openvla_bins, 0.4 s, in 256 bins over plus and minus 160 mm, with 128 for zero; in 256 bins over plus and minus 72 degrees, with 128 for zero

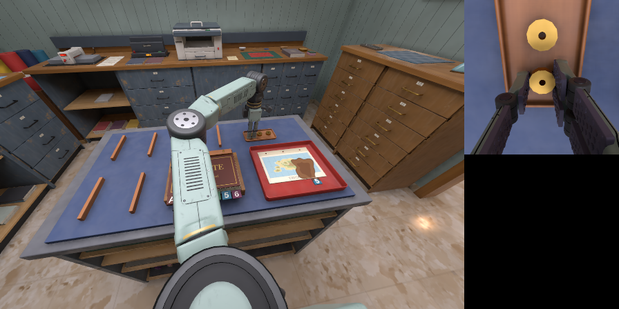R 93 -107 773, 0 71 71, 15 70 -70, 24. Base. Camera 1349, 0 -71 -71

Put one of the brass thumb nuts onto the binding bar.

128 104 104 128 111 112 31 128 128 128
